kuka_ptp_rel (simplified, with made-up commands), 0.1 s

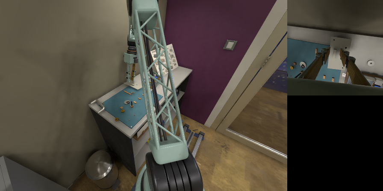R joints 42 44 83 9 61 -46, 689 -526 70, 0 19 -98, -1 -98 -19, 46. Torso joints 46. Head -53 39. Camera 31 141 618, 46 -62 -63, -80 -60 0

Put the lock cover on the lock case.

PTP_REL {A1 0.28, A2 -0.33, A3 1.09, A4 0.02, A5 -0.71, A6 -0.39}
GRIP(26.2)
